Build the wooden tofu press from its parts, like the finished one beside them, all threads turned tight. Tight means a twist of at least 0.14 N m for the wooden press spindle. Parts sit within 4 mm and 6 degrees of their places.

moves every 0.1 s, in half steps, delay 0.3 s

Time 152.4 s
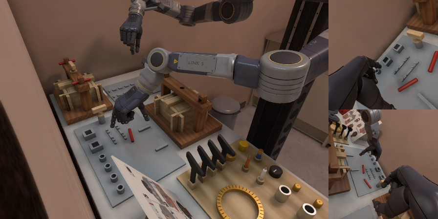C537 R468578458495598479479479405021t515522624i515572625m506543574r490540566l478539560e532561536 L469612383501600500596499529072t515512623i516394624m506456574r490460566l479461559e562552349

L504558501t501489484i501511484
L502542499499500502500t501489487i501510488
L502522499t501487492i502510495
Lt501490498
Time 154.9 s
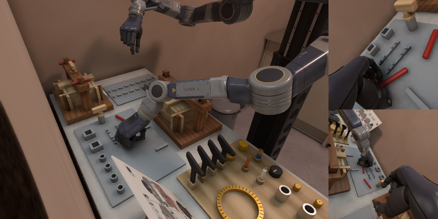C537 R468578458495598479479479405021t515522624i515572625m506543574r490540566l478539560e532561536 L468637383500600501596500530013t517473607i518433608m506456574r490460566l478461560e562565355

Lt500495500i500505500
Li501505500
Li501506500
Lt500499500i500506500
Lt500498500i500506500
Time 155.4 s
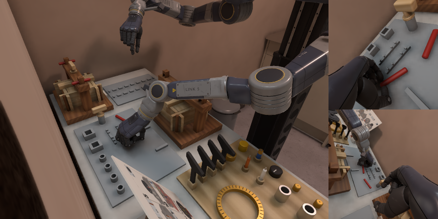C537 R468578458495598479479479405021t515522624i515572625m506543574r490540566l478539560e532561536 L468637383500600501596500530007t517469607i518437608m506456574r490460566l478461560e562565355

Lt501497499i501506499
Lt501500498i501502498r500500499l500500499
Lt501498498i501502498m500500497r500500497l501500498
Ll501500497
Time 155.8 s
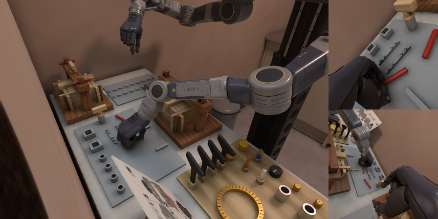C537 R468578458495598479479479405021t515522624i515572625m506543574r490540566l478539560e532561536 L468637383500600501596500530002t517467607i518443609m506456574r490460566l478461560e562565355

L504488501500502500500t500497499i500503499m500500497r500500497
L504476501500504500500m500500497r500500497l500500498
L507466498500514500500e504480480
L513462498500528500500m500500497r500499498l500499498
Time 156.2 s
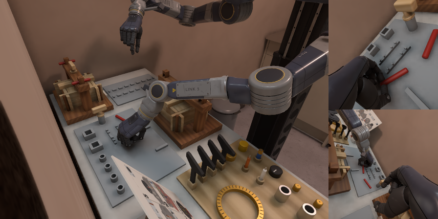C537 R468578458495598479479479405021t515522624i515572625m506543574r490540566l478539560e532561536 L469637383500600501596500529001t518466606i519444608m506456571r490460564l479461557e562564354

L525456499502536501500
L539450501502538499500
L548446499502538499500
L552448499500538500500e536480448
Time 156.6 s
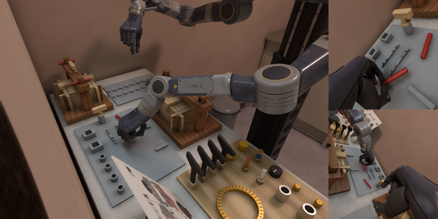C537 R468578458495598479479479405021t515522624i515572625m506543574r490540566l478539560e532561536 L470629383500600500599500515001t518466606i519444608m506456568r491459561l479460555e565561347

L554450499500538500500e537480452
L556452500502538499500e538484457
L556452500502536499500
L558454500502536499500
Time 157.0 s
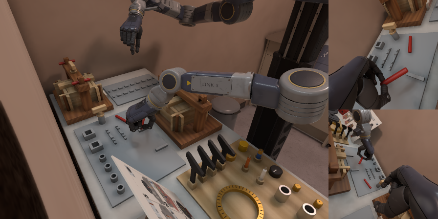C537 R468578457495598479479479405021t515522624i515572625m506543574r490540566l478539560e532561536 L479619383500600501599500490001t518466606i519444608m506456567r491459560l479460555e571558338

L561456499502538499500
L561456499501538498500
L561458499501538498500
L563460499502538499500
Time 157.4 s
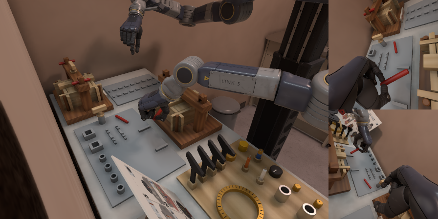C537 R468578458495598479479479405021t515522624i515572625m506543574r490540566l478539560e532561536 L491609383501600502593500462001t518466606i519444608m506456567r491459560l479460555e580555328

L558468500502538499500e525500484
L552476499501536498500e520496487
L542486500501536498500
L529498500501536498500
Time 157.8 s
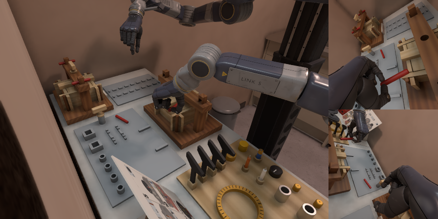C537 R468578458495598479479479405021t515522624i515572625m506543574r490540566l478539560e532561536 L506599383502600502576500435001t518466606i519444608m506456567r491459560l479460555e589554322

L515504500502526499500
L506502500
Lt499499500i501504498r499499499
hold
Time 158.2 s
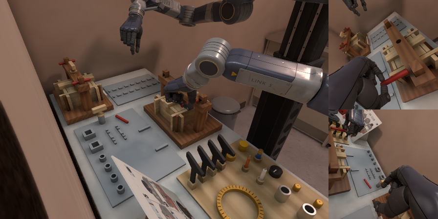C537 R468578458495598479479479405021t515522624i515572625m506543574r490540566l478539560e532561536 L513597383503600501558499418001t518466606i519444608m506456567r491459560l479460555e591555321

hold
L500504500501496496500
L498508499505494491500
L502508501505496491500
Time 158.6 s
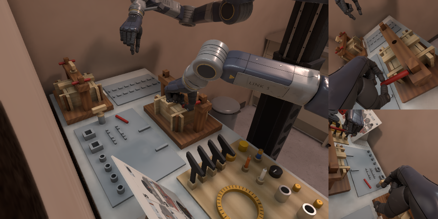C537 R468578458495598479479479405021t515522624i515572625m506543574r490540566l478539560e532561536 L513597383503600502554500416001t517466607i519445608m506456567r490458560l479460555e591556322

L506506502503498497500
L511504505
L517500507
L520498510
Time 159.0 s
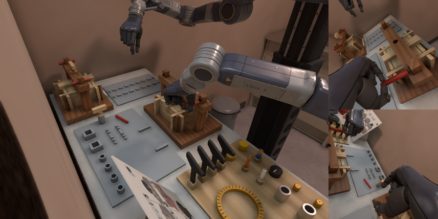C537 R468578458495598479479479405021t515522624i515572625m506543574r490540566l478539560e532561536 L513599383509600505556499417001t517466607i519445608m506456567r490458560l479460555e590557322

L523496513
L529496517e510492493
L530498517
L529498515
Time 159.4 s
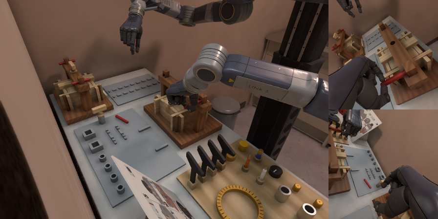C537 R468578458495598479479479405021t515522624i515572625m506543574r490540566l478539560e532561536 L516599385508600505556499417001t517466607i519445608m506456567r490458560l479460555e592558321

L525500514
L519500512
L513498506
L508498502
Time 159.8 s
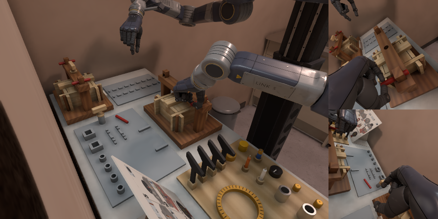C537 R468578458495598479479479405021t515522624i515572625m506543574r490540566l478539560e532561536 L522599388508600505557500417001t517466607i519445608m506456567r490458560l479460555e594557320

hold
hold
hold
Rt500498500i500503501
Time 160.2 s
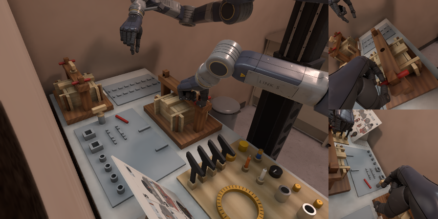C537 R468578458495598479479479405021t515522624i515572625m506543574r490540566l478539560e532561536 L524599390508600505557499418001t517466607i519445608m506456567r490458560l479460555e595558320

Rt499489502i499513502
Rt499477501i499524501
Rt500472499i500527498
Rt500478497i501519496
hold
Rt500496499 Lt500498499
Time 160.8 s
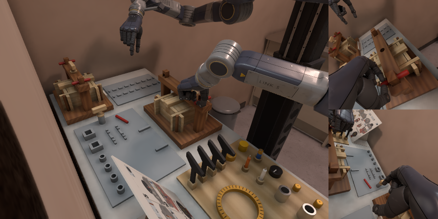C537 R468578458495598479479479405048t514505626i514592627m506543574r490540566l478539560e532561536 L524599390508600505556499417001t517466607i519445608m506456567r490458560l479460555e595558320

Ri500503499
R502500499t501502501i500497501 Li500503498
R500510487503506503500t500511501i500489500 Lt500499499i500501499
R495526474509512505500t500512501i500488500 L502496499t500501500i500499500
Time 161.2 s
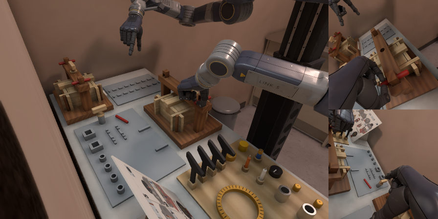C537 R468578458495598479479479405070t515488623i515603625m506543574r490540566l478539560e532561536 L524599390508600505556499417001t517466607i519445608m506456567r490458560l479460555e595558320

R490548455512516503500t500512500i500490495e482496489 Lt500502500i500498500
R484564441512518503500t500507500i500488484e474498482 L502496499t500504500i500497500
R480572434511520505500i501488483e468504474 L499486498499498502500t500509500i499489500m500500502r500500502l500500502
R480574432511520505500t500501497i501491489e461508464 L496470493501496504500t500508501i499488500m500500505r500502503
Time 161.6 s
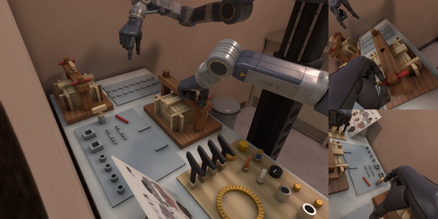C537 R467582454492598484473482405054t515498625i515590625m506543574r490540566l478539560e531562535 L524599390508600505556500417002t517467607i519444608m506456567r490458560l479460555e595558320

R481576430509518505500t501506492i502490496e457510456 L508460479505488510500t500504500i499491499m500500505r500502503l500500503
R481576430509518505500t501512484i501494500 L525456464511478518500m500500504r500501503
R480574432511518505500t500510485i500495500 L540454447512474522500l500500502
R481576430511518505500t500509490i500496500 L549452433512472522500r500500502e617520478
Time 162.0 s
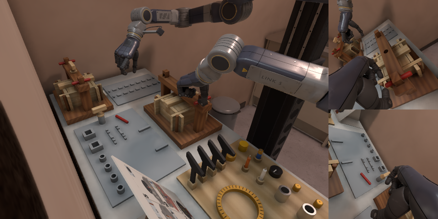C537 R461601438488599495459490409037t516506622i516574608m506543574r490540566l478539560e522562527 L524593388504600507560503420017t517476607i518431608m506457572r490460563l478460557e598556318

R480578432511520505500t501509496 L552452428512472522500m500500501e624522488
R479576436511520505500t501507499i500499500 L552454428514474523500l501501501e626532503
R483562449511518505500t500501499i500497499m500500499 L552458430512474522500
R488546463511518505500t500497500i500499500m499500500 L549462431512472522500
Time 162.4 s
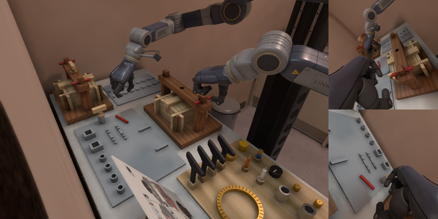C537 R456618423485599505447496415020t516520607i517567608m506543574r490540566l478539560e512566514 L532583374485598515573521435017t517475607i517430607m506457574r490460565l478460559e623560313

R495526482507514504500t500503500i500501500 L543472444512472522500r500499501
R499510496i500501500m500500501 L533484459512474522500
L519492478508482515500e545530532
Rt500502499i500496499m500500499l501500499 Le514504508
